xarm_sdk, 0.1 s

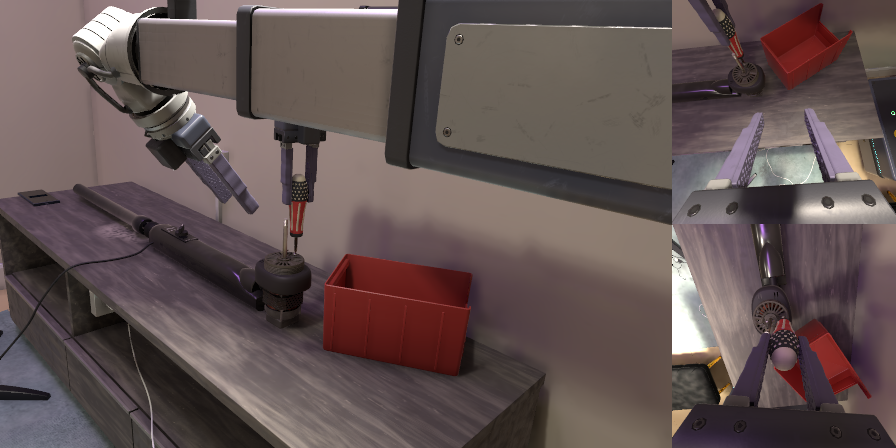R 803 -166 240, -1 0 -100, -22 -98 1, 33. L 700 40 293, -1 -63 -78, -100 1 0, 50. Camera 133 440 493, 65 -69 -32, -71 -70 6
right.set_servo_cartesian([803.2, -165.5, 240.2, 179.7, 0.4, -12.7])
right.set_gripper_position(347)
left.set_servo_cartesian([699.7, 40.4, 293.3, 179.7, -39.0, -90.2])
left.set_gripper_position(536)

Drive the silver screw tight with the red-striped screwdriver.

right.set_servo_cartesian([803.4, -166.5, 237.9, 179.7, 0.4, -12.8])
right.set_gripper_position(12)
left.set_servo_cartesian([699.0, 39.9, 291.0, 179.8, -38.9, -90.2])
